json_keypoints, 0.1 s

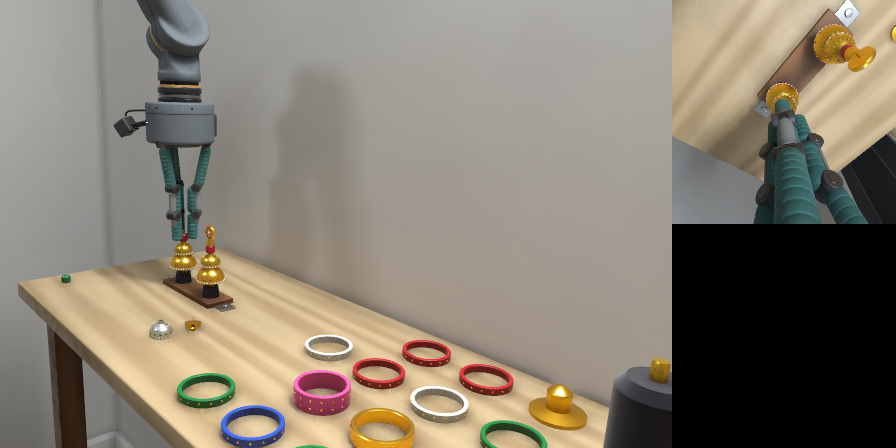R 526 -95 91, 0 0 -100, -13 -99 0, 13. Base. Camera 98 -905 309, 67 71 -22, 74 -68 4
{"arm": {"points": [525.6, -94.8, 211.2, 528.2, -79.3, 91.1, 524.0, -111.5, 91.2]}, "base": [0.0, 0.0, 0.000]}

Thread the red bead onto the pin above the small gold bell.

{"arm": {"points": [525.5, -94.9, 210.2, 528.7, -71.9, 90.1, 523.2, -119.0, 90.3]}, "base": [0.0, -0.2, 0.000]}
